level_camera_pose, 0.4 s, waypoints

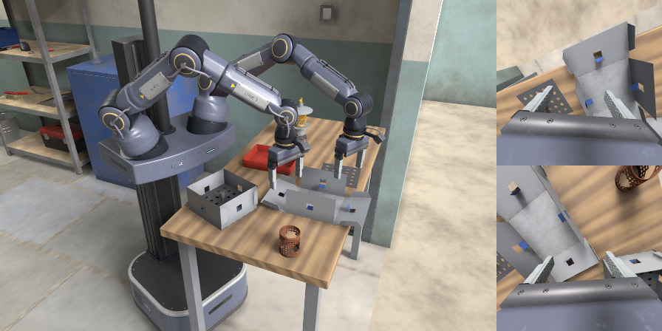R 105 625 1013, 3 100 -1, -79 1 -61, 100. L 314 623 1062, -2 100 2, -79 -1 -62, 100. Base. Camera 742, -1 49 87, 100 3 0
R526656503503600499421501439100 L579656516498600502421499438100 B500500500

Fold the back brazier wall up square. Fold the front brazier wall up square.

R525660508499600504401499488100 L580660511502600496401501488099 B500500501
